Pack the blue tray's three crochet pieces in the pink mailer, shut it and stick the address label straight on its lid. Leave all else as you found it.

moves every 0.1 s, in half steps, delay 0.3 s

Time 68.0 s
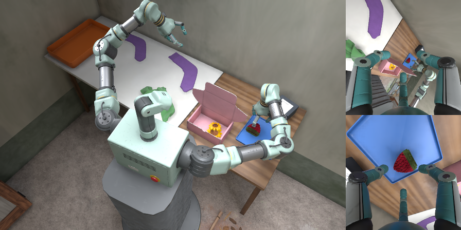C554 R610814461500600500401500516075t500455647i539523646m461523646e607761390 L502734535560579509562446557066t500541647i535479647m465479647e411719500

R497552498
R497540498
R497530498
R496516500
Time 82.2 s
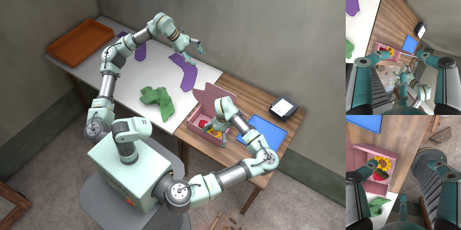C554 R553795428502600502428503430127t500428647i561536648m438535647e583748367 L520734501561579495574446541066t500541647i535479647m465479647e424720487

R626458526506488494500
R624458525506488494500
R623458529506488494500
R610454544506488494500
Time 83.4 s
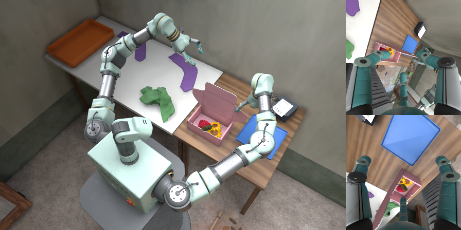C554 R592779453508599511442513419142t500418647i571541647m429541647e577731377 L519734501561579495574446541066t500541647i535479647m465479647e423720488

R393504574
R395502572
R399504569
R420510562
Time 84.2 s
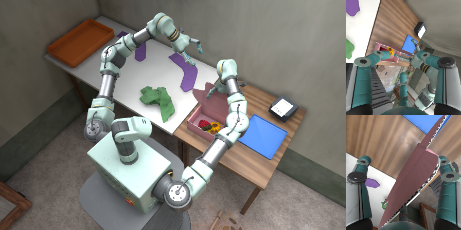C554 R558782477508599511442514419142t500418647i571541647m429541647e557733401 L519734501561579495574446541066t500541647i535479647m465479647e423720488

R482520477506500496500
R475516466511500493500
R470510464514500490500
R472510465519500487500e551538454
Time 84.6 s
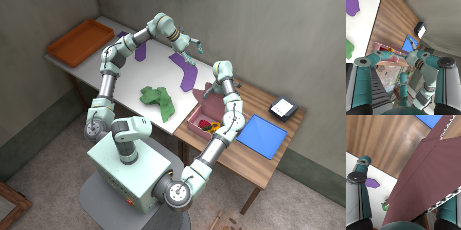C554 R556787479508599512442514420142t500418647i571541647m429541647e554736404 L520734501561579495574446541066t500541647i535479647m465479647e424720488

R475510473519498487500
R482510479519500487500
R484514484519500487500
R486516485520500486500e523524476
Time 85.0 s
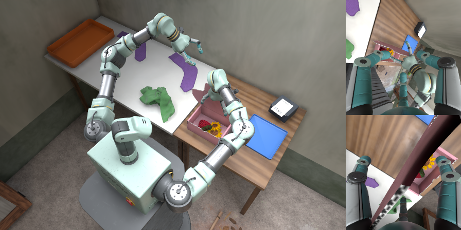C554 R552790473515597520444525421142t500418647i571541647m429541647e563740396 L519734501561579495574446541066t500541647i535479647m465479647e423719488

R489518488518500485500e521514475
R492524491517500487500e520510479
R494528494517500487500t500501499e515504482
R495534496517500487500e511506487
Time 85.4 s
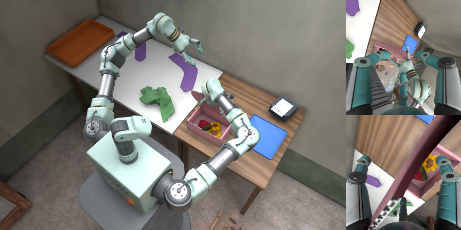C554 R550791471522592532446539425142t500418647i571541647m429541647e568744391 L519734501561579495574446541066t500541647i535479647m465479647e423719488

R499538497515500486500e508504490
R499538502515500486500e508500490
R501534504517500487500e504498495
R503526505517500487500e504494495
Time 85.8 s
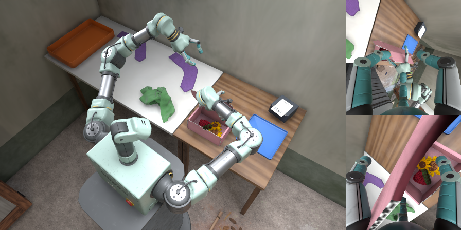C554 R549794469530585543450552431142t500419646i571541647m429541647e571743388 L519734501561579495574446541066t500541647i535479647m465479647e424720487

R502522507517500487500t500500501e500496500
R504520508518500485500e496496505
R505520510518500485500e493490508
R504518512518500485500e481458519
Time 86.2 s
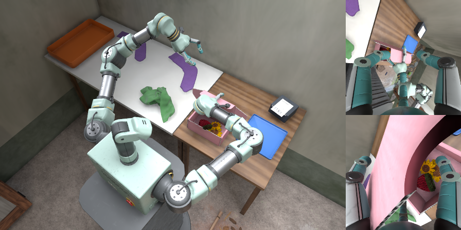C554 R549798470535579550454562436142t500418646i571541647m429541647e571742387 L520734501561579495574446541066t500541647i535479647m465479647e424720487

R504516512517500487500e464426530
R506510508512500489500e465432528
R504504506t500501501e477458518
R502488501493500502500t500502501
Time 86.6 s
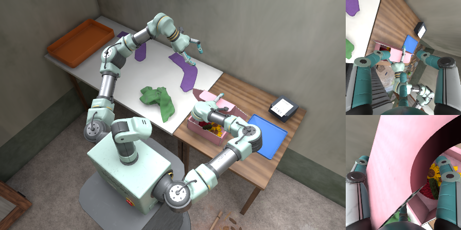C554 R550802472542568560460573445142t500417646i571541647m429541647e570738388 L519734501561579495574446541066t500541647i535479647m465479647e424720488

R501472498484500509500
R499458497478500514500t500503501
R496450494476502515500t500502501
R492440491476500515500
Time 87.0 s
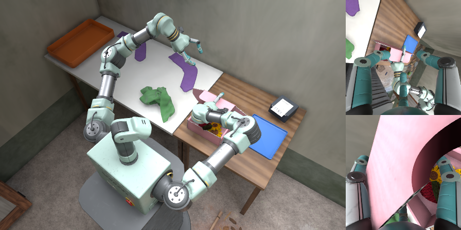C554 R551801473543566562462575446142t500417646i571541647m429541647e566728391 L519734501561579495574446541066t500541647i535479647m465479647e424720487

R487428487476500515500
R483410482480500514500t500499499
R479400476484500511500
R481408477489500507500
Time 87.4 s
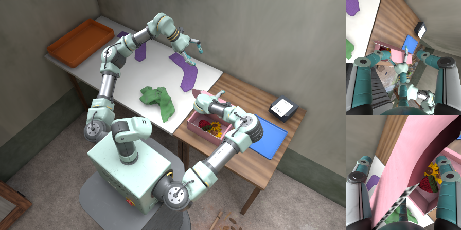C554 R550794471537577551455563437142t500419647i571541647m429541647e566721389 L519734501561579495574446541066t500541647i535479647m465479647e424720487

R483428482492500504500
R489458488
R493478496
hold
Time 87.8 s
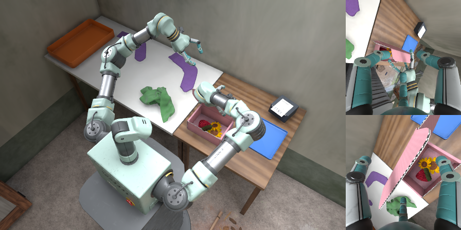C554 R547778467532584544452554432142t500418646i571541647m429541647e564710385 L519734501561579495574446541066t500541647i535479647m465479647e424720488

hold
hold
R501482498501498503500t500505500i496498500m504498500 L496496494500498500500
R504462495501494503500t500513500i490494500m510494500 L498498489500496500500
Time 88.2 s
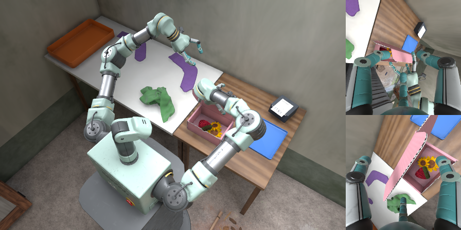C554 R547775466531585543451553431142t500418646i571541647m429541647e564707383 L520734501561579495574446541066t500541647i535479647m465479647e424720488

R513432492503488505500t500512500i490494500 L498496489
R523410487504480508500t500510500i491494500m509495499
R548400478506472513500t500506500i491494499m509495499
R571404471506466515500t500504500i491494500m509495500
R592414464507462517500t500504500i490495500m510494500
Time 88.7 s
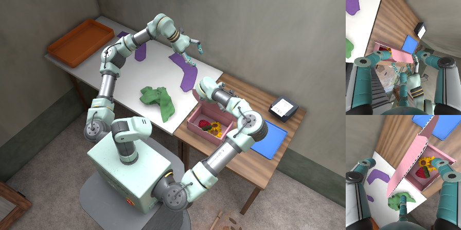C554 R548770466528585545453553430127t500429647i562536647m438536647e565705380 L520734500561579496573446542066t500541647i535479647m465479647e423720488

R603420463509460518500t500506500i489494500m511494500
R606426462509460518500t500508500i490494500m510494500
R605428464509460516500t500508500i490494500m510494500 L496498501
R601432464508460515500t500508500i491495500m509495500
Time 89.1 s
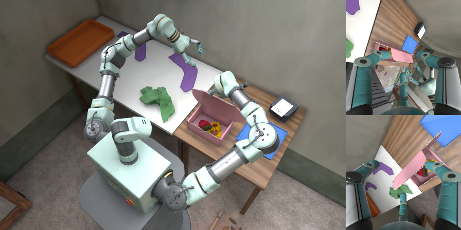C554 R558754462513585551462552424106t500436647i551529647m448530647e573704366 L520734500561579496573446542066t500541647i535479647m465479647e423720488

R594436466508462515500t500508500i496498500m504498500
R574446474506470513500t500508500i496498500m504498500
R553460482506478508500t500511500
R527476490t500506499i489494498m510494498
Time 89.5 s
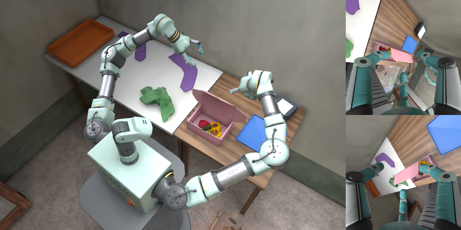C554 R576742455491582556475552419081t500446647i539522647m461523647e579709355 L520734500561579496573446542066t500541647i535479647m465479647e423720488

R508488494502494501500t500502500i499499500m501499500
R499494497t500506499i494496499m507496499
Rt500502501i504502501m496502501
Rt500501500
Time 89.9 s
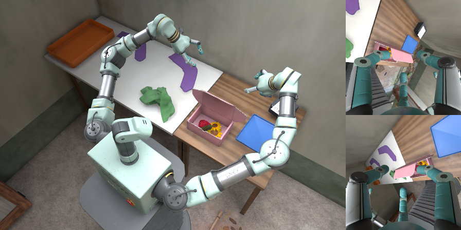C554 R587735452477579556483554417065t500457647i534520646m466520646e579710356 L520734500561579496573446542066t500541647i535479647m465479647e423720488

hold
R497500501m498501500 L498500499
R497508501i501501500e501514498 L497508501e504516501
R496520501e501528498 L496522501e504530501
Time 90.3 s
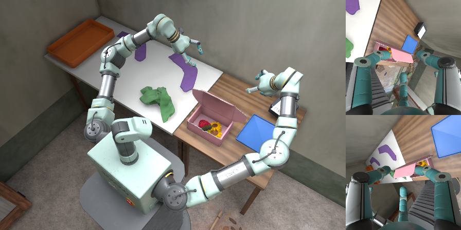C554 R587734451477579556484554417062t500460647i533519647m466519647e579710356 L519734500561579496573446542066t500541647i535479647m465479647e423720488

R496536499e501544498 L496538501e504546501
R496548499e503558497 L496550501e502558501
R498560499e506566496 L498560499e501566503
R497560501e506566496 L498560499e501566503
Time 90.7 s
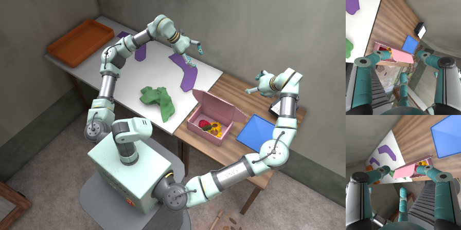C554 R587736451477579556484554417066t500459646i535520647m465520647e579711356 L520736500561579496573446542066t500541647i535479647m465479647e423721488

R496554501e505562497 L498554499e501562503
R496548501e504560499 L496550501e502558501
R496548499e503558499 L496548501e502556501
R496552499e503562499 L496552501e502558501
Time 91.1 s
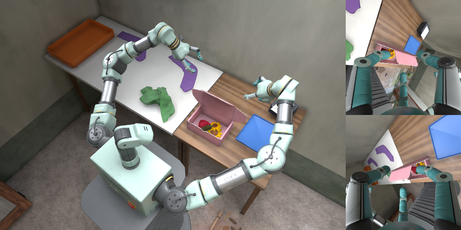C554 R587746451477579556484554417066t500459646i535520647m465520647e579721355 L520746500561579496573446542066t500541647i535479647m465479647e423731488

R498552499e503562499 L498552499e504560501
R498552499e504562499 L498554499e504560501
R498552499e504562499 L498552499e504560501
R496550501e503560499 L496550501e502558501
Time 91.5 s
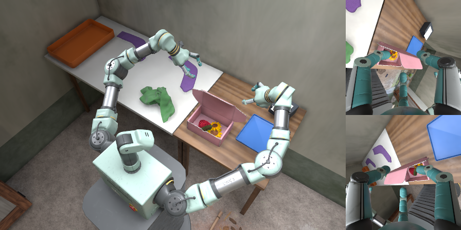C554 R587756451477579556484554417066t500459646i535520647m465520647e580730355 L519756500561579496573446542066t500541647i535479647m465479647e423741488

R496552501e503562499 L496552501e502560501
R496550501e503562499 L496552501e502560501
R496546499e502560501 L498548499e504558499
R498534499e499552502 L498536499e507548498
